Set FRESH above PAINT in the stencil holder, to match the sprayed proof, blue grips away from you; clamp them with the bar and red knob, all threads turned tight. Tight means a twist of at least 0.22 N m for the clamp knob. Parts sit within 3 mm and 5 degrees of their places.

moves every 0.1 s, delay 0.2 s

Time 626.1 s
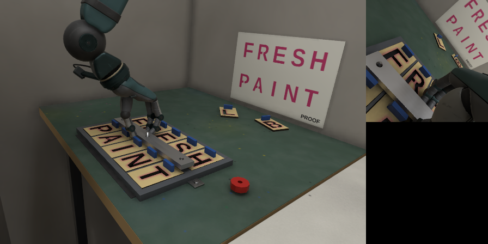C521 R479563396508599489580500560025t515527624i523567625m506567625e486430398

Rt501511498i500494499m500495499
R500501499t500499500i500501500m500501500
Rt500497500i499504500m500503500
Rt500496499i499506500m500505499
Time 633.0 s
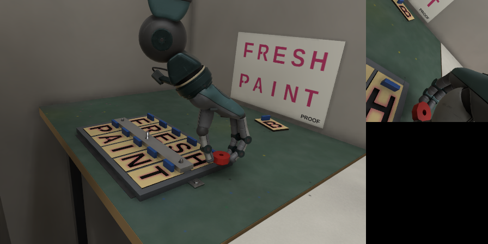C521 R519558364505598482596500527027t515525624i523567625m507567625e495417362

R456494540500487500500
R454494537500487500500
R455495531500488500500
R459498525500489501500
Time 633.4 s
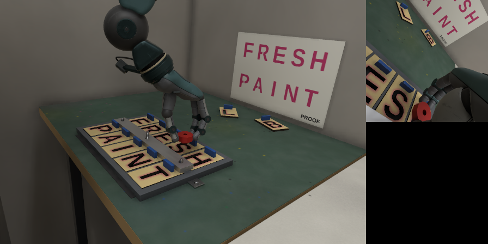C521 R502555380509598483590500544027t515525624i523567625m507567625e493417377

R470501517501492501500
R480503511501495500500
R490503506
hold
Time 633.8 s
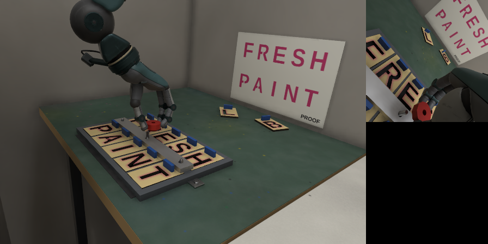C521 R485554390511598484582500557027t515525624i523567625m507567625e489420390

hold
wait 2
R501501500
R501502501
R501502501
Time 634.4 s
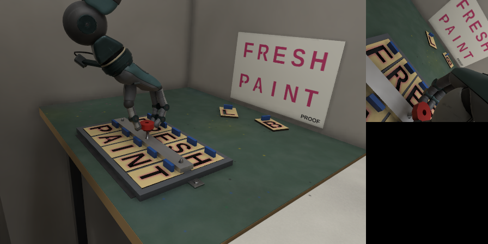C521 R483555391511598485581500559027t515525624i523567625m507567625e489422392

R500503500
R500503500
R500503500
hold
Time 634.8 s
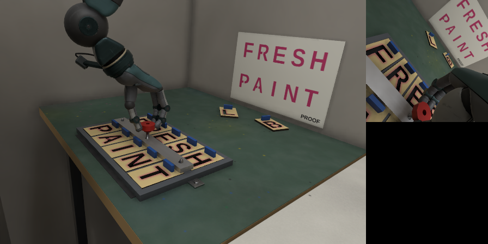C521 R483556391511598485581500559027t515525624i523567625m507567625e489422392

hold
hold
R500502500
R500505500
R500506500
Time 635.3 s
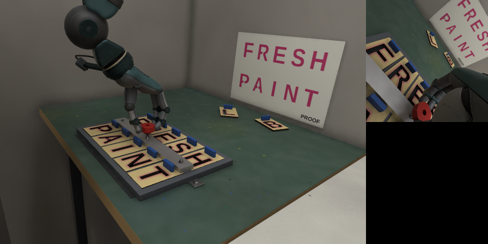C521 R483557391511598485581500559027t515525624i523567625m507567625e489423392

R500505500
R500503500501502501500
R500501500503505502500
R500500499505509503500t502513497i500494499m499492497
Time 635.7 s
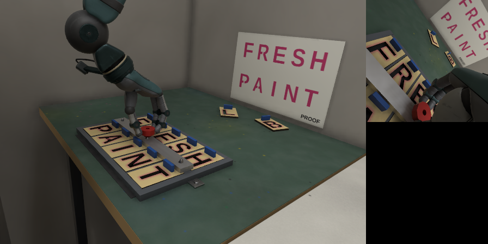C521 R483559391511598485581500559027t515525624i523567625m507567625e489425392

R501500498507512504500t502509498i500496499m499494498
R501500498508513504500
R500500498508513503500t502511498i499495499m500493498
R500500499507511503500
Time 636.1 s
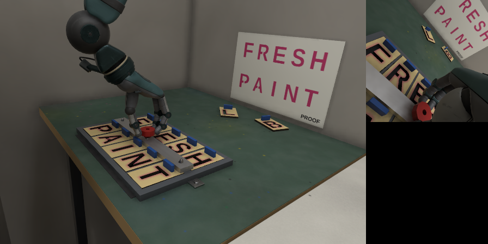C521 R483559391505599490587500549027t515525624i524567625m506567625e489425391

R500500499505508502500t501509498i500496499m500495498
Rt500503500i500498500m500498500
Rt500499500i500501500m500501500
Rt500497500i500503500m500503500
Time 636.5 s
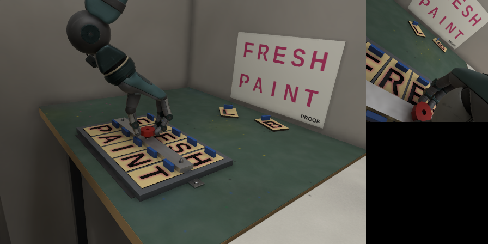C521 R483559391500600499594500535027t515525624i524567625m506567625e490425390

Rt500496500i500504500m500503500
hold
Rt500499500m500502500
hold
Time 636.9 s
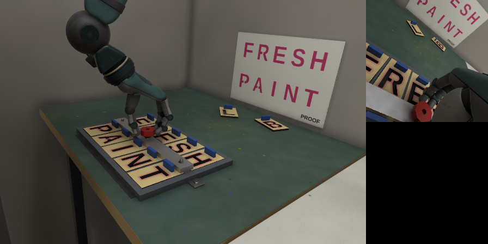C521 R483559391500600500594500534033t515522624i524570626m506570625e490425389

R501500500
R504500501t501500500
R507500503i499501500
R506500508500498500500
R505500513500496500500t500502500
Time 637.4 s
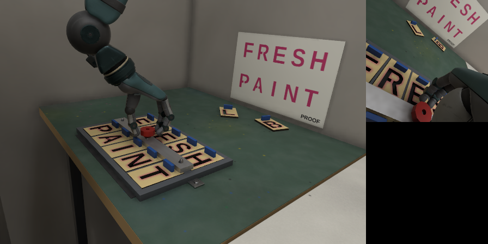C521 R484559391500600500594500534036t515521624i524572626m506572625e490425389

R507500514500496500500
R505500513500497500500t502507499
R479500512500494500500t502510499
R455500509500491500500t500512499
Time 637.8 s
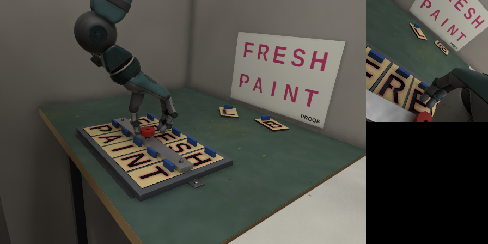C521 R485559395500600500592500538043t514514625i524573626m506572625e489423392

R466500498500496500500t500505500
R496500489500504500500t499499500
R515500486500507500500
R517500486500507500500
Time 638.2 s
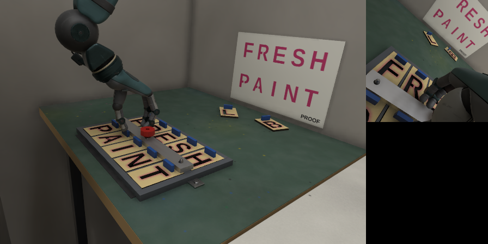C521 R474559397500600500589500545033t516524624i523573626m506572625e486427399

R513500481500508500500
R508500475500510500500t500499500m498495499
R502500474500509500500m499493498
R499501477500508501500i499496499m500494498
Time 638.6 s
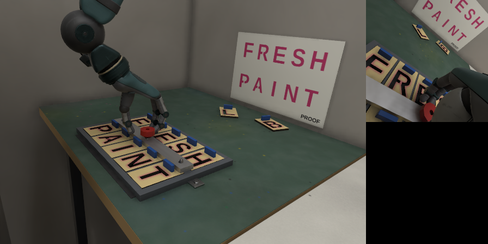C521 R480559392500600500593500536038t515522624i523573626m507578626e489426392

R513501485499506501500i499492499m500499500
R528500494499504500500i499491499m500501501
R527499507500499500500i500496499
R512500517500495500500i501500500
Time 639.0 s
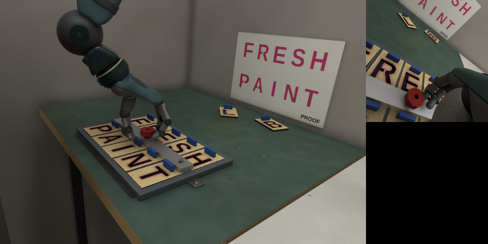C521 R483559384500600500597500526036t515521624i524574626m506571624e492426383

R497500515500495500500i500502500
R490500509500496500500
R488500507500497500500t506501501
R489500510500496500500t508501501
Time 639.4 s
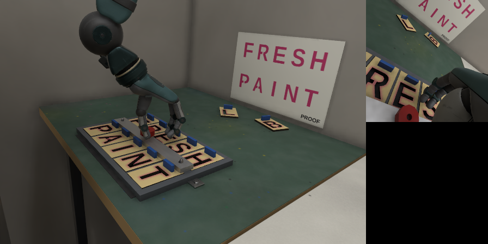C521 R489559389500600500596500530036t510521624i524571625m506572625e491423385

R494500514500495500500t509502500
R500500516500495500500t509504500
R506500515t507506499
R504500513501497500500t505508499
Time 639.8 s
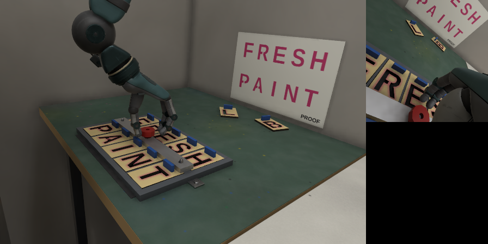C521 R485559392500600499593501535040t513517625i523572625m506572625e490424390

R479500511500494499500t502509499
R454500508500491499500t499507499
R466500498500496500500t496501500
R496500489500504500500t496498500
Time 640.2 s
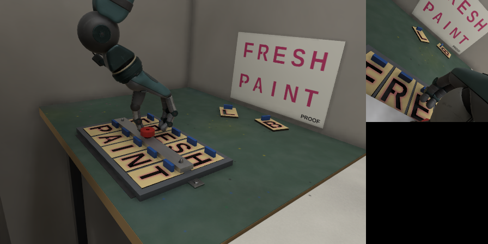C521 R483559398500600500591500541034t520522624i523572625m506572625e487424396

R515500486500507500500
R517500486500507500500t498498500
R513501481500508501500
R508501474500510501500
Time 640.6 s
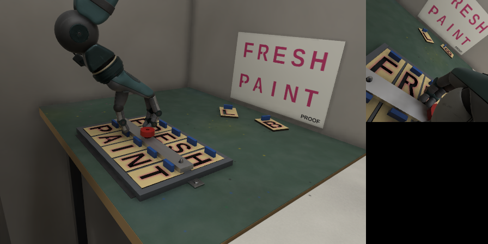C521 R477559395501600500591499541036t516523624i523572625m508575626e488427396

R501500473500509500500m499493498
R498500477500508500500m499494498
R513501485500506501500i499492500m500499500
R529501494499504501500i499491499
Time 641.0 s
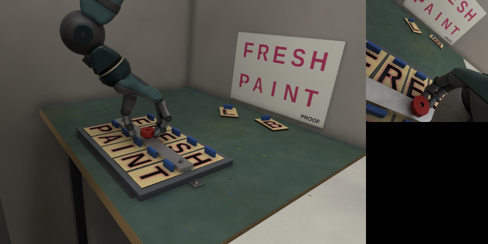C521 R482559387500600500595500530038t515522624i525579626m506572625e491426386

R527500507500499500500m501502501
R512499517500495500500i501500500
R496499515500495500500i500502500m500501500
R490499509500496500500
